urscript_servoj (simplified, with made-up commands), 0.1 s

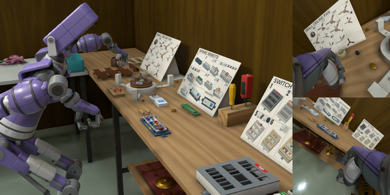R joints 135 129 -80 130 104 -72 -12, 288 -438 127, 0 0 -100, 97 23 0, 7, tips 18 31 107, 18 63 108, 6 43 74, -10 40 66. L joints 138 97 -93 86 75 -64 21, 452 628 104, 1 0 -100, -86 -50 -1, 1, tips 18 -35 106, 20 -57 108, 7 -45 63, -10 -43 56. Torso joints 290. Base. Camera 396 -1696 696, 8 94 -34, 99 -10 -3
right: servoj([2.3621, 2.2540, -1.3975, 2.2678, 1.8138, -1.2538, -0.2096])
right: rq_move(235)
right: set_thumb([0.018, 0.031, 0.107])
right: set_index([0.018, 0.063, 0.108])
right: set_middle([0.006, 0.043, 0.074])
right: set_ring([-0.010, 0.040, 0.066])
left: servoj([2.4064, 1.6968, -1.6305, 1.5041, 1.3154, -1.1152, 0.3678])
left: rq_move(252)
left: set_thumb([0.018, -0.035, 0.106])
left: set_index([0.020, -0.057, 0.108])
left: set_middle([0.007, -0.045, 0.063])
left: set_ring([-0.010, -0.043, 0.056])
set_torso([0.290])
set_base([0.000, 0.000, 0.0000])

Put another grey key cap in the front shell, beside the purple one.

right: set_thumb([0.018, 0.030, 0.107])
right: set_index([0.019, 0.062, 0.108])
right: set_middle([0.006, 0.044, 0.074])
left: servoj([2.4279, 1.6937, -1.6373, 1.5011, 1.3133, -1.1319, 0.3637])
left: rq_move(255)
left: set_thumb([0.018, -0.041, 0.103])
left: set_index([0.020, -0.049, 0.104])
left: set_middle([0.007, -0.044, 0.063])
left: set_ring([-0.010, -0.042, 0.057])
set_base([0.000, 0.000, -0.0002])
